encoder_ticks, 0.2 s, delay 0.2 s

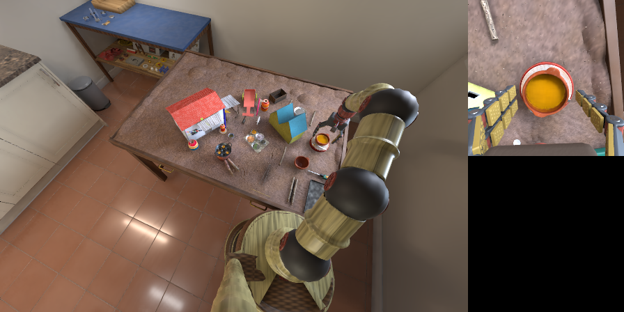R joints 26 40 27 66 0 46 3, 660 -309 78, 0 0 -100, -49 -87 0, 101. Torso joints 261. Base. Head 4 62. Camera 45 191 934, 46 4 -89, 7 -100 0
2348,2500,2358,2803,2053,2573,2078,101,261,0,0,2048,2097,2754

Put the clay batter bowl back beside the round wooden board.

2349,2369,2357,2891,2051,2621,2081,132,261,0,0,2048,2095,2752
